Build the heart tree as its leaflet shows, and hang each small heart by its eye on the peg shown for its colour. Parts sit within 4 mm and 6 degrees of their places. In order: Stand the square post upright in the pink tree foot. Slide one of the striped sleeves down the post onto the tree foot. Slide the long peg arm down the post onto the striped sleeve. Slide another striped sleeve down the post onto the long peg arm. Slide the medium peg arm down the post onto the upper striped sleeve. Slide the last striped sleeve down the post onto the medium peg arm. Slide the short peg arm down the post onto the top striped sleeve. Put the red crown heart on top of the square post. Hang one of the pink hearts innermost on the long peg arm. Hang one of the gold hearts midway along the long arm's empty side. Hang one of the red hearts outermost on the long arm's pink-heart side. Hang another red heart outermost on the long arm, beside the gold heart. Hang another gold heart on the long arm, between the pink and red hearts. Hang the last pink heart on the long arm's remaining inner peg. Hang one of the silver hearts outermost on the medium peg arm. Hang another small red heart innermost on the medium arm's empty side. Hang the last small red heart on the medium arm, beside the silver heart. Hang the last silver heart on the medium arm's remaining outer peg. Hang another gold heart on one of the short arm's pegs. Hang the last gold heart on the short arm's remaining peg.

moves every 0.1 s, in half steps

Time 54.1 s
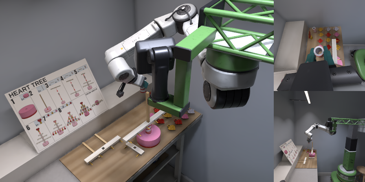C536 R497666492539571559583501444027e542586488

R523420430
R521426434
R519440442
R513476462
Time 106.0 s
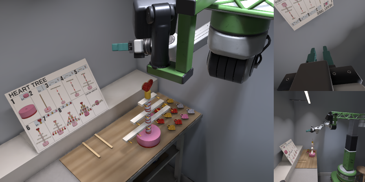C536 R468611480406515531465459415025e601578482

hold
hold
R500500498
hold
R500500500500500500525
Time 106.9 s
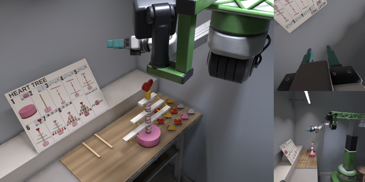C536 R465607477404513527471450418045e599580483

R447444461472482517500
R447444461470482517500
R453446467470484519500
R461448473470484521500
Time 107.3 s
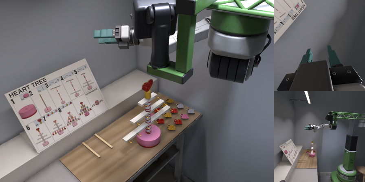C536 R452594469401503511491429430050e592588486

R472454481470488523500
R482458486470490525500
R494464494473494527500
R504468502473496529500
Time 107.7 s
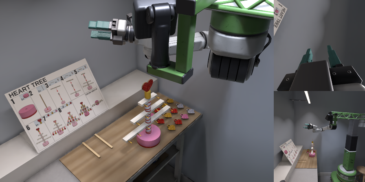C536 R449586467401488505507417445050e587607485

R516476510473498529500
R526482517473502529500
R539488525475506529500
R547492533475508529500
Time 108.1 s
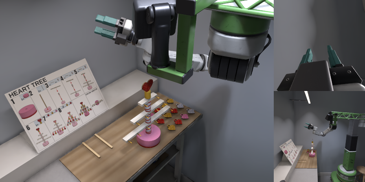C536 R456582471406467512527411464050e585634474

R553498537475510529500
R557500539475512529500
R559502541477512528500
R561504543477512528500
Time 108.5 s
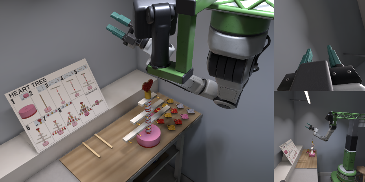C536 R468582480417451527543413477050e583658453

R563504543477512528500
R563504543477512528500
R561504543475512529500
R561506543475512531500
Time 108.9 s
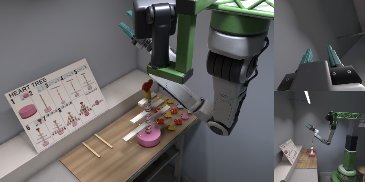C536 R480583488430442542558419486050e574672430

R563506543477512530500
R563506543477512528500
R565508543475512527500
R565510541475512529500
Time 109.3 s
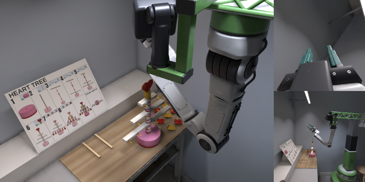C536 R496585498449438560575434494050e561678414

R557510533479510526500e435504441
R540516523482506518500e447502449
R534518519484506514500e461500459
R532520515484504514500
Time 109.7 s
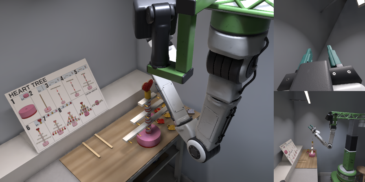C536 R505588503461440570583445498050e550679404

R546530521482504520500
R556544523477502526500
R560558523473502529500
R558568519473500529500
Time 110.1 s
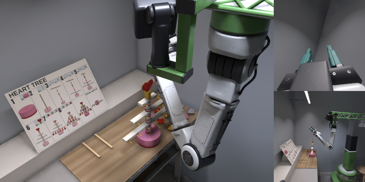C536 R517599508473446580592462505050e543678394

R558578513473496529500
R556588509473492527500
R554596505475490527500
R552602501475490527500
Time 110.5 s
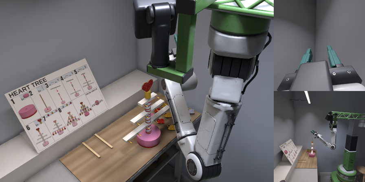C536 R527615509477456587597481516050e545676382

R548606497474488525500
R546608495476488524500
R546608497476488522500
R544608497474486521500
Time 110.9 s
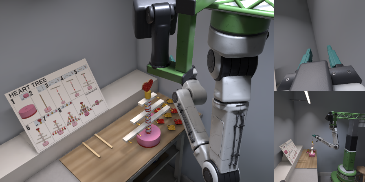C536 R538642508475469592596505528050e557675372

R542610497472486519500
R540612497470486515500
R536608499466486509500
R530602499464486501500
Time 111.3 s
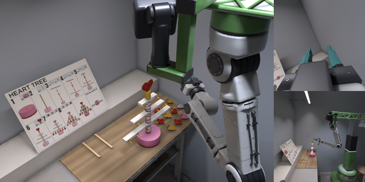C536 R546665507467488594591522535050e574672368

R524592502466486495500
R516578504466486489500
R510566504468486483500
R506556504470486479500
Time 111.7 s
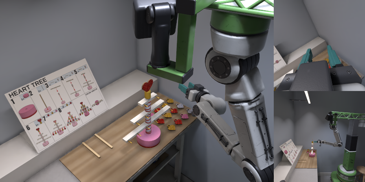C536 R549682508458514590590522539050e588670371

R502548504470488477500
R500540504471488475500
R500538504473488475500
R502540504473488475500
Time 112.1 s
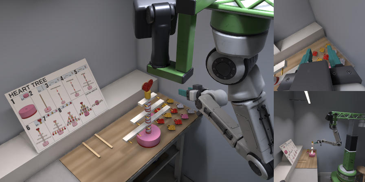C536 R549691509455540580589515543050e595669378

R500540504471488475500e523500548
R500538502471488475500e519500552
R502538502473488475500e511502554
R504538502473486475500e503504554
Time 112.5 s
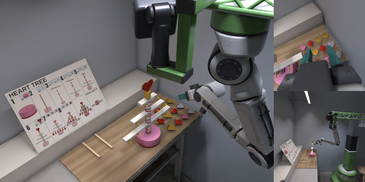C536 R549699510458563565587508549050e599669389

R504538502471486475500e497506558
R504536502471488475500e493506560
R504536502473488473500e493504560
R504536502473488473500
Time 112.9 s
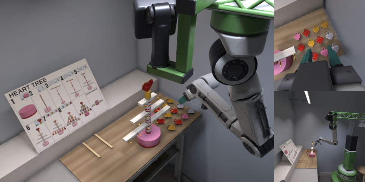C536 R550706510465580549583503555050e598670401

R504536500473488475500
R506536500473488475500
R508534500473488475500
R506534502471488475500
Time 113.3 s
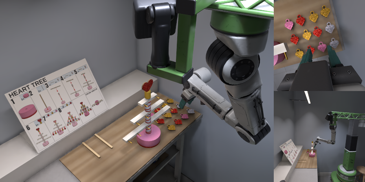C536 R552715510480595525577500563050e597669416

R506534502473488475500
R506532502473488475500
R506536500476488476500
R506540500478490478500
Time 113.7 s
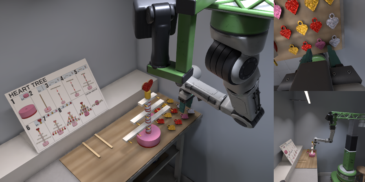C536 R553722510494600507572500570050e597664432

R504540500486494486500
R502538500
R502526500
R500510500500500500500
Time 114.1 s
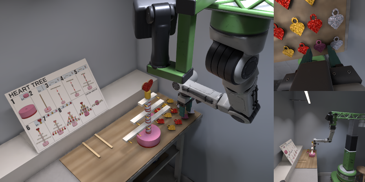C536 R553730511500600500570500571050e595663437

R500500500
hold
hold
Re518484512
Re535468525
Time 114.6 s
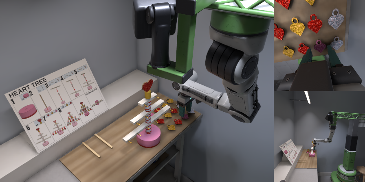C536 R553730511500600500570500571050e597661438

Re539460533
Re537458533
Re535456535
Re531452537
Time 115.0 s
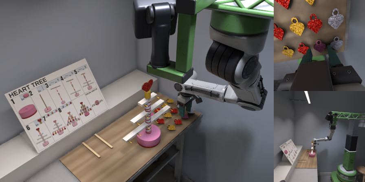C536 R553730510500600500570500571050e605653445

Re523458532
hold
hold
hold
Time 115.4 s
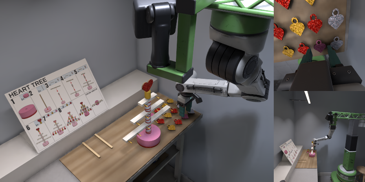C536 R553730510500600500570500571050e608647449

R500514502
R500530502502498500500
R500536502
R500530502
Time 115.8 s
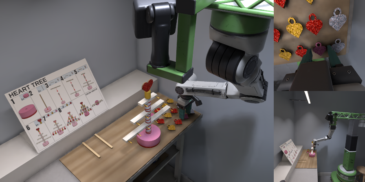C536 R553735511500600501569500572050e606649448

R498516500
R498504500
hold
R502500500500500500489
hold
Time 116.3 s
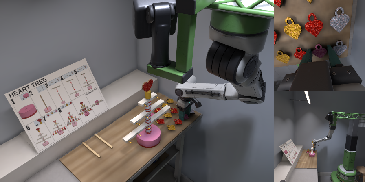C536 R553737511500600501569500572050e605650448

hold
hold
hold
hold
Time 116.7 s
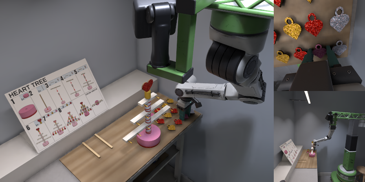C536 R553737511500600501569500572043e605650448

R500496500
R498476496500500502494
R494454488502500504500
R479452460510500512500
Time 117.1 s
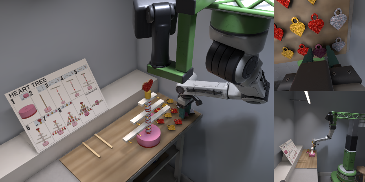C536 R552731509498600503569500572043e607649447

R463464429518500520500e546520419
R450476411523500526500e544528395
R446484407525500528500e534530387
R446488411527500529500e524526386
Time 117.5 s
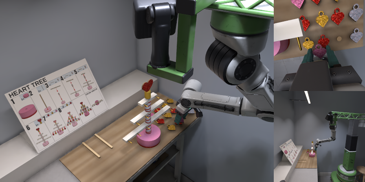C536 R543726493482597518569500572043e616654427

R448490421527500529500e518520390
R451490433525500530500e510514398
R455490443525500530500e504510404
R459488455527500529500
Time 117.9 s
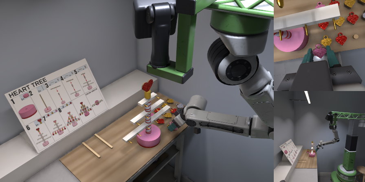C536 R532724477461584538570500572043e618657404

R461488465527500527500
R463490471527500527500
R465490473527498529500
R467488473527498529500
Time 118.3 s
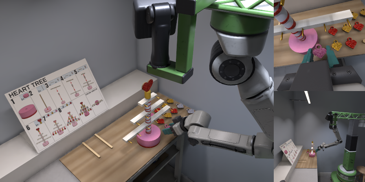C536 R524721471445565553569500572043e614659385

R467488473527500529500
R465488473527500529500
R465488473527500529500
R467486473527500527500
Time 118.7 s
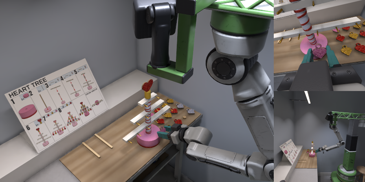C536 R517719466435544563570500572043e601662367

R469486473527500527500
R469486473527498529500
R469486471527498529500
R471486473525500526500
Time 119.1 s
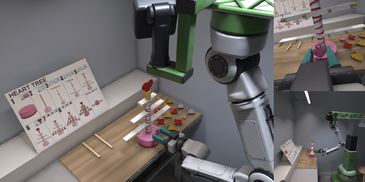C536 R510716460429516568569500572043e587664357

R472488481520500524500
R472492499514500516500
R472496513
R482496510502498502500
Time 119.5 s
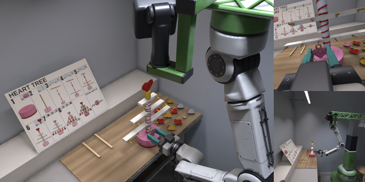C536 R504714459428500570570500572043e580667358

R494500502
R500500500500500500500
hold
hold
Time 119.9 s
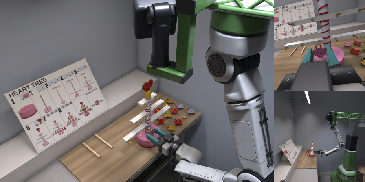C536 R503714459428500569569500572043e580667359

R494500508
R486500516
R484498518
R484500514
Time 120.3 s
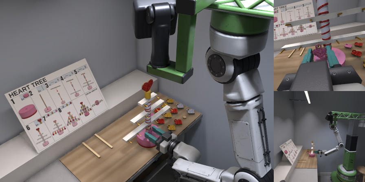C536 R501714463428500569569500572043e579668361

R488500510
R492500508
R496502504
R498504500
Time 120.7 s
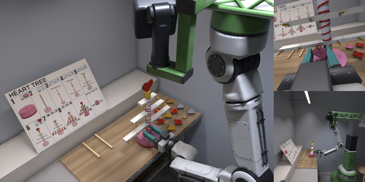C536 R499715464428500569569500572043e577669362

hold
hold
hold
R500500500500500500510
R500500500500500500506
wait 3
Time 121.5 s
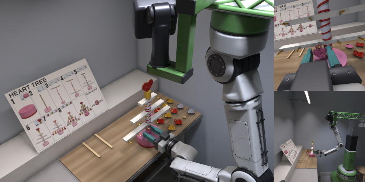C536 R499715464428500569569500572045e577669362

hold
R512498492
R530498477
R552502483492504496495
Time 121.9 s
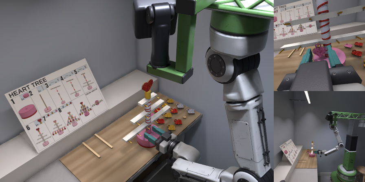C536 R502715462428500569569500572049e579668360

R574506513480510490500
R585508542472512489500
R585510558470512487500
R583510562468514485500
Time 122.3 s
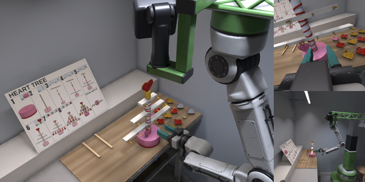C536 R519717468434519573575507566044e589664360

R583510562468514485500
R581508562468514485500
R575510563466516485500
R567510563466516485500
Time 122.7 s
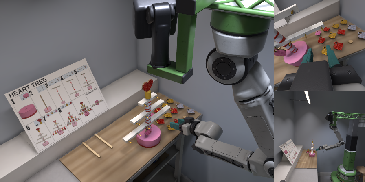C536 R537719481445544571582514555044e605661370

R557508561468514485500
R543508561468514485500
R531508559468514485500
R521508560468514483500e520494602
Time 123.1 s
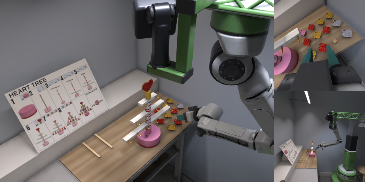C536 R546721493456563564588517544044e615659389

R511506558468514483500
R499504558468514485500
R489504558466516485500
R477506558466514485500
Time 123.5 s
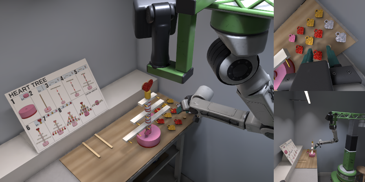C536 R548722506470581550594516531044e614660412

R467506557468514485500e444508613
R461504555468514483500e438498619
R457502555468514483500e432486621
R453502555468514485500e428472623
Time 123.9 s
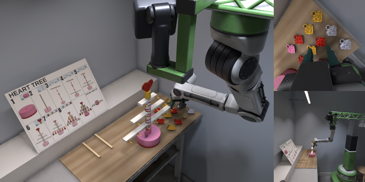C536 R541723518484594530598511517044e601659438

R453500555468514485500
R455502555470512487500
R457510551472512487500
R465518537480508490500
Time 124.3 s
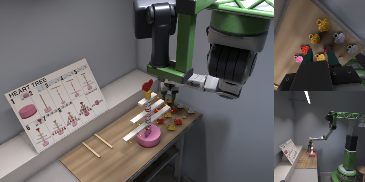C536 R530725531498600505600502504044e583650462

R480528518490504496500
R496528506
hold
hold
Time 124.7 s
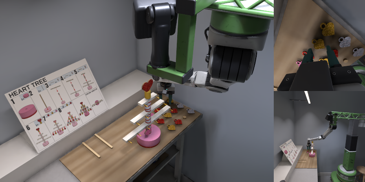C536 R528730534500600500600500502044e576648467

hold
R498516500
R498532500
R500536500500500498500
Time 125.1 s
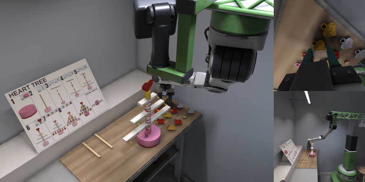C536 R527733534500600500600500502044e574648467

R502530500
R500518500
hold
hold
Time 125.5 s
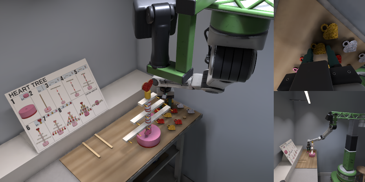C536 R528737534500600500600500502044e571649467

R500498500500500500488
hold
hold
hold
hold
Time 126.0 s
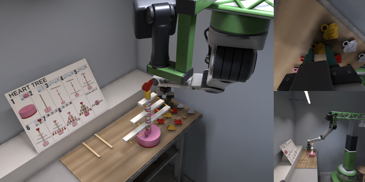C536 R528737534500600500600500502038e571648467

hold
R500496500
R502476498502500502500
R506456494504500504500
R522456480512500512500
